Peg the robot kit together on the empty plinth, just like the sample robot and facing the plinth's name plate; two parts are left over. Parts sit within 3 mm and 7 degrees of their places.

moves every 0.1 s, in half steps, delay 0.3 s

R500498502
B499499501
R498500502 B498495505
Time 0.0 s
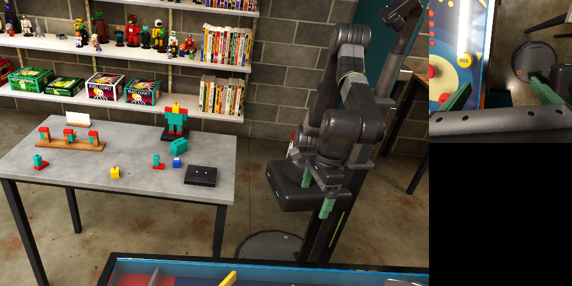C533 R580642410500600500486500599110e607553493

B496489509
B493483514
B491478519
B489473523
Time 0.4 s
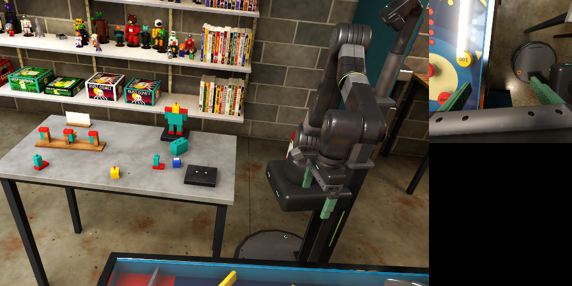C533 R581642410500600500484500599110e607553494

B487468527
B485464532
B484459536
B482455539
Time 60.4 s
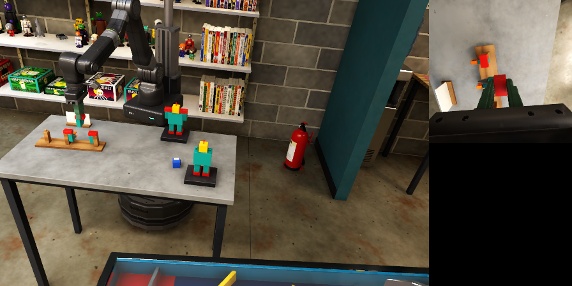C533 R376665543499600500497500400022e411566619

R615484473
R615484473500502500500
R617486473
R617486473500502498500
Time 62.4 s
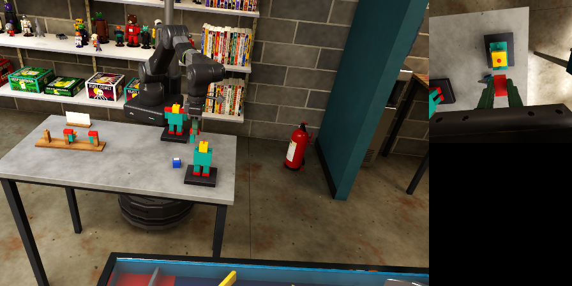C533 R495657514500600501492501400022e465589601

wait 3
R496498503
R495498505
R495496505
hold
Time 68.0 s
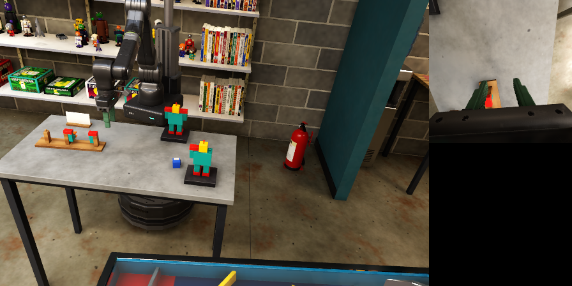C533 R401669541501600500492500400048e423565619

R385518537
R390518534
R398520533
R418524527
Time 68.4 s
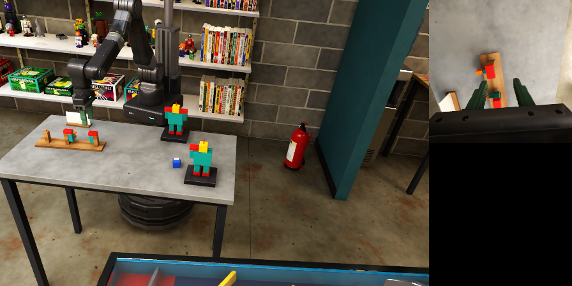C533 R375674549501600500492500400048e411566620

R439524521
R468526512
R489524504
R500514502
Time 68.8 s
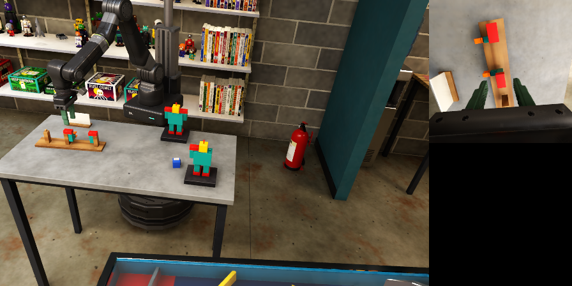C533 R354679555501600500492500400048e400569618

hold
R502498502
hold
hold
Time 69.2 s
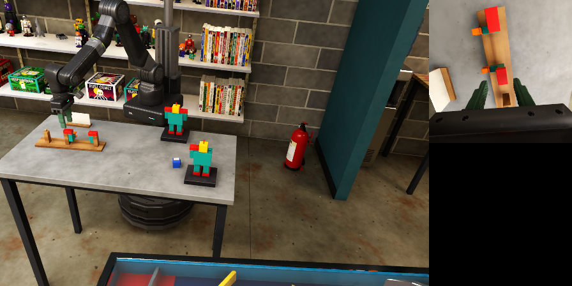C533 R351683556500600500492500400048e397571616

hold
R504500499
hold
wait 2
R502512500500492500500
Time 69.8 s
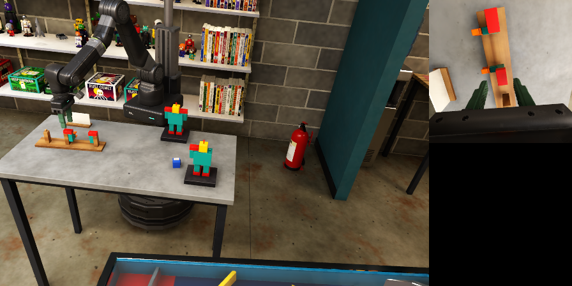C533 R352683556500600500492500400048e397571616

R502526498500486500500
R500532498500490500500
R500532502
R500526502
R502516502
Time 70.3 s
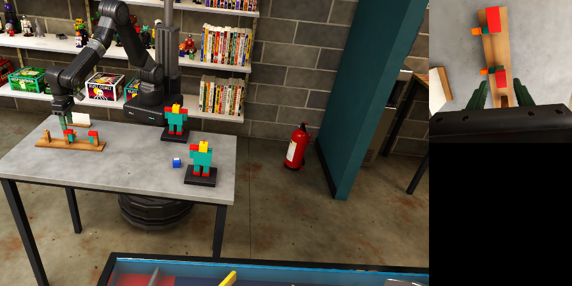C533 R352686556500600500497500400048e397572615

R502508502
hold
R500498502
R500498502500498500460
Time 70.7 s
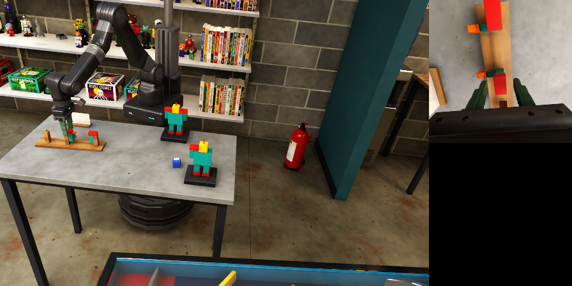C533 R352692555500600500499500400048e396575612

R500498502498498500460
R502498502498500500460
hold
R500498502500500502475
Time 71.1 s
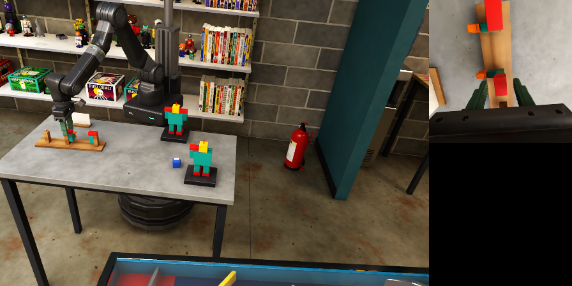C533 R351692556500600500499500400048e395575612

hold
R500498502500500500500
hold
hold
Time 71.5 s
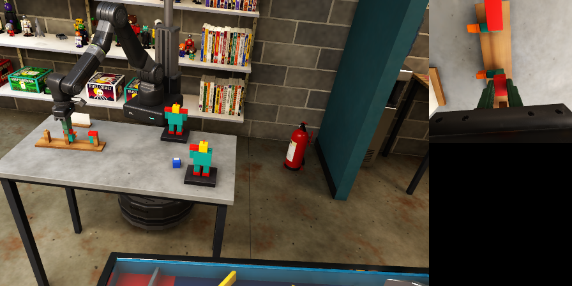C533 R352692556500600500499500400022e396574612

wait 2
R502484502
R502464502
R504444501
R510434498
R537432491
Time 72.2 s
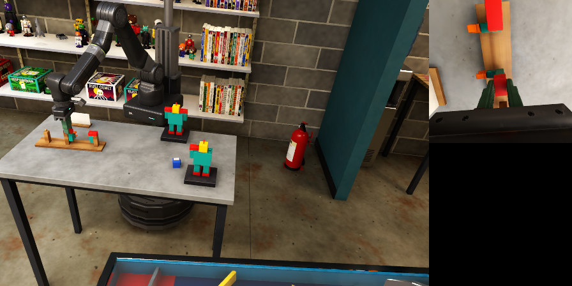C533 R352691556500600500499500400022e396574613

R570436483
R593442477
R605450473
R609454472502502498500
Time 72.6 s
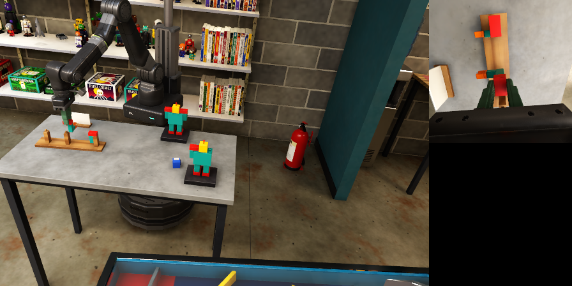C533 R355678555500600499499499400022e400569618

R609454472
R609454472500502500500
R609456472
R609458472500502498500
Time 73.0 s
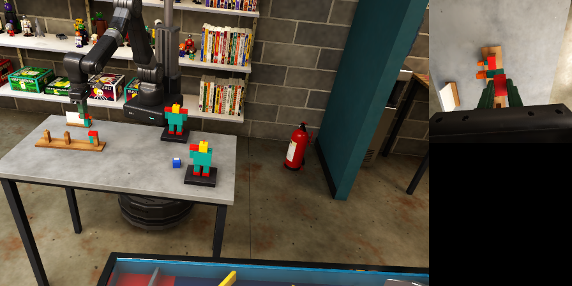C533 R377666549500600500499500400022e412564623

R609458472
R609460472500502498500
R611462472
R611464472500502498500
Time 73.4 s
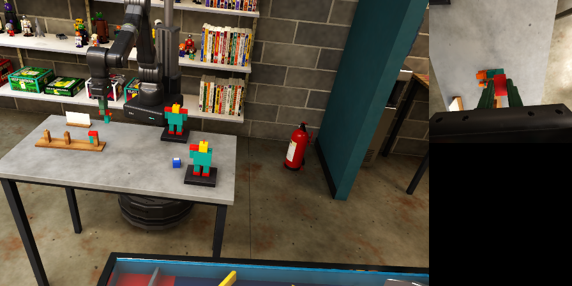C533 R402657542499600500497500400022e422562625

R611466472
R613470471500502500500
R613474471
R613476471498502498500
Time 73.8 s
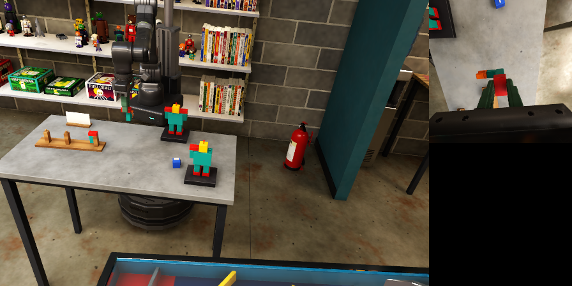C533 R426648536500600500496500400022e431563624

R613480471
R613484471500502498500
R615490471
R615498471
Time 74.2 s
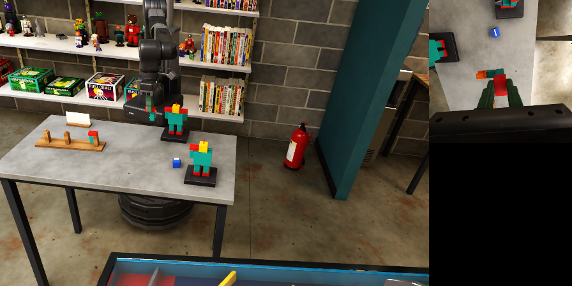C533 R452643529499600500494500400022e441567619

R613506471500502498500
R611514472
R609524472
R603536475
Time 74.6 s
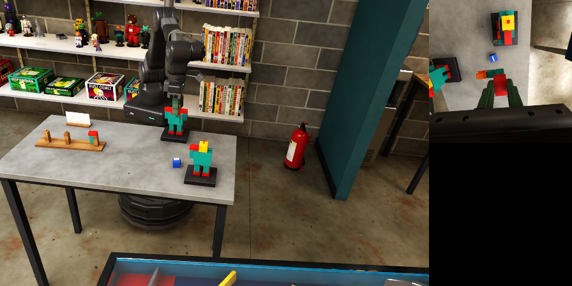C533 R478641522500600500493500400022e454575611

R590544480498502500500
R568546484
R547546489500500498500
R522540496
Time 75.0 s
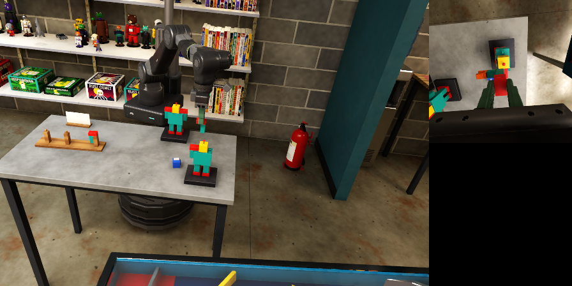C533 R503646515500600500492500400022e469591602

R506530501
R499514504
hold
R498496502
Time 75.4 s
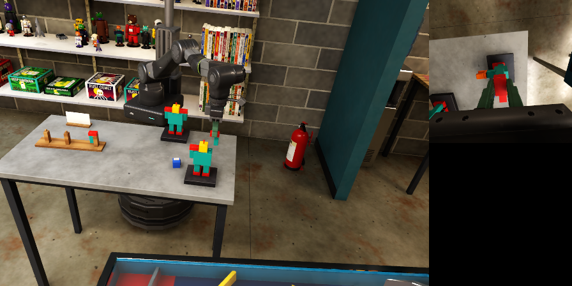C533 R514657512500600500492500400022e476602597

hold
R498500502
R496512503
R496524503
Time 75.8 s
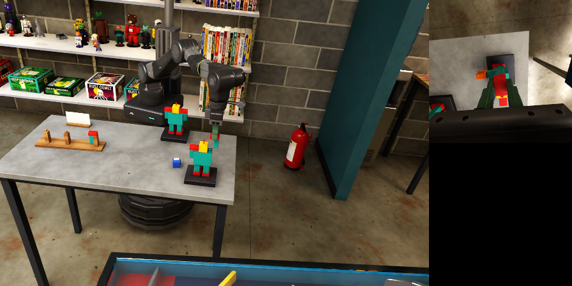C533 R514659512500600500492500400022e476602597

R496530503
R496534503
R496532503
R495528505
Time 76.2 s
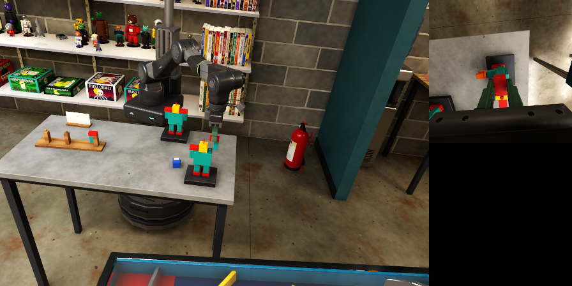C533 R514662512500600500492500400022e476602597

R497522505
R498518502
R498516502
R498512502
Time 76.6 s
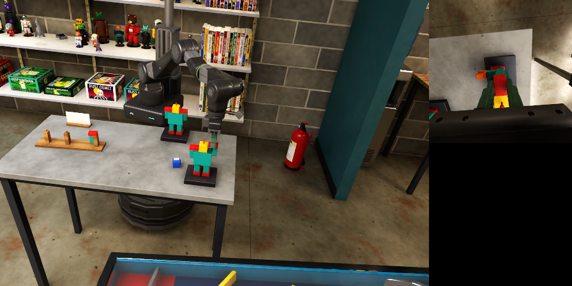C533 R513670512500600500492500400022e476602597

R498510502
R499508504
R499504504
hold
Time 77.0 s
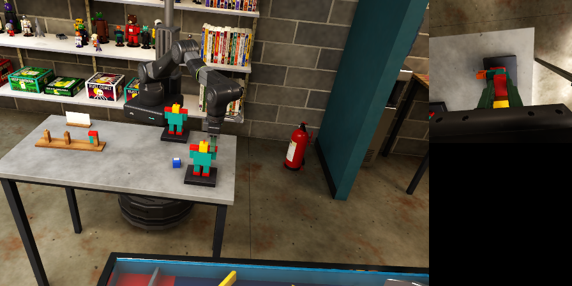C533 R513673512500600500492500400022e476603597

R500502502
hold
R498498502
hold
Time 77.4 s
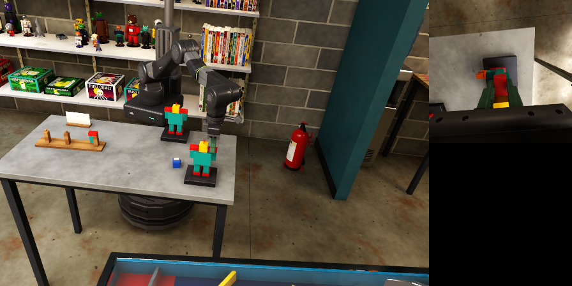C533 R513674512500600500492500400022e476603597

hold
hold
hold
R498498502500500500520
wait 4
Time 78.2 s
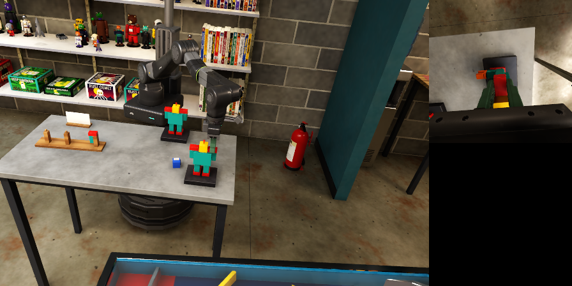C533 R513674512500600500492500400022e476603597

hold
R499490504
R501478504
R499460504
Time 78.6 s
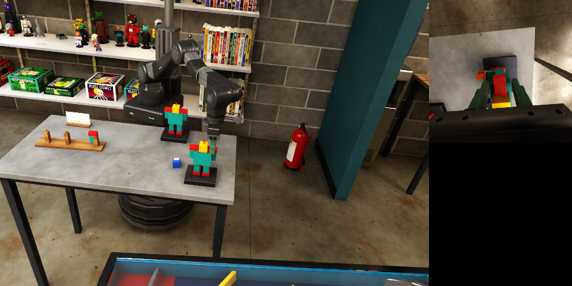C533 R513675512500600500492500400042e476603597

R496444509
R486430525
R474426547
R468432559
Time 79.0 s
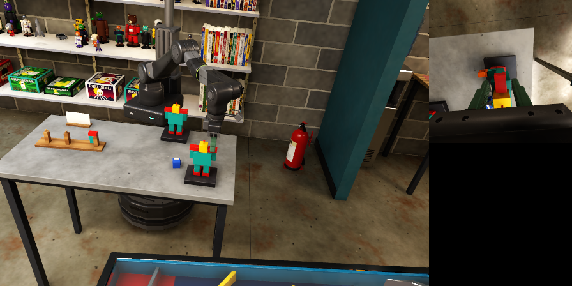C533 R513670512500600500492500400042e476602597

R470446556
R477462543
R485472529
R491482518
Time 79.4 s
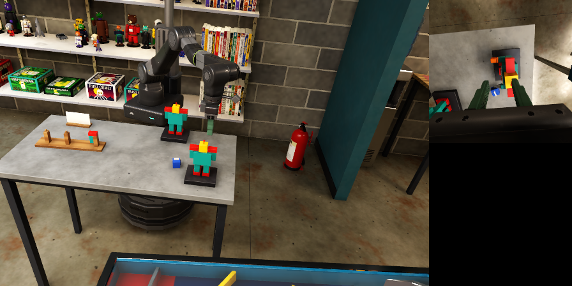C533 R508655521501600500492500400042e470588606

R494490509
R497496505
hold
hold
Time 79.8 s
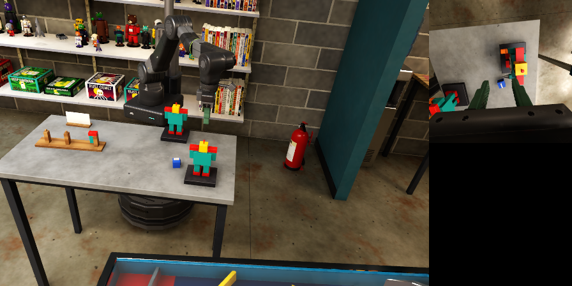C533 R505649527500600500492500400042e467581612

hold
hold
R496498503
hold
R497496505
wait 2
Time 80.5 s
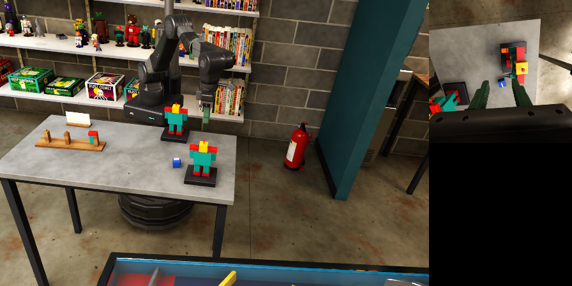C533 R505649528500600500492500400042e466580612

hold
hold
hold
R498498502
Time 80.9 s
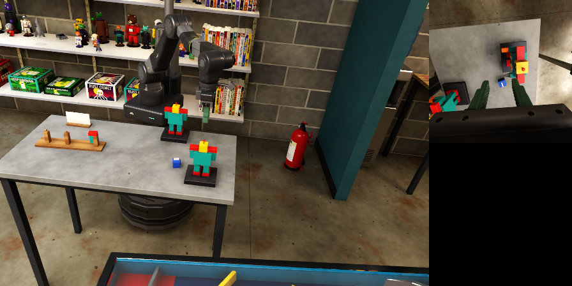C533 R504649528500600500492500400042e466580612

hold
hold
hold
hold
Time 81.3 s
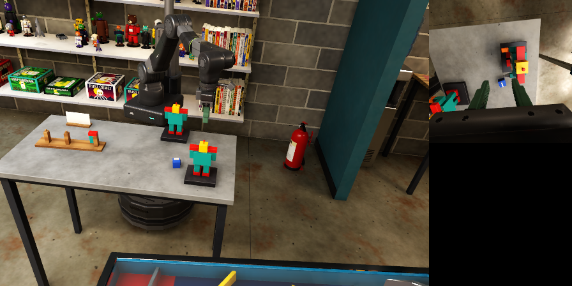C533 R504649528500600500492500400042e466580612

hold
hold
hold
hold
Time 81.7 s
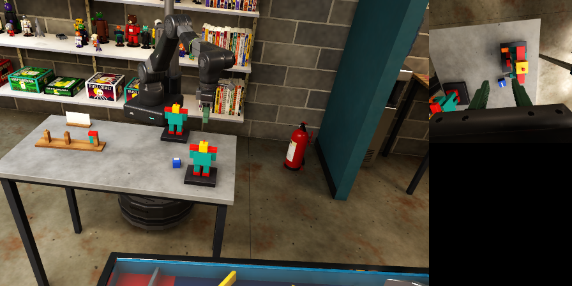C533 R504649528500600500492500400042e466580612

done
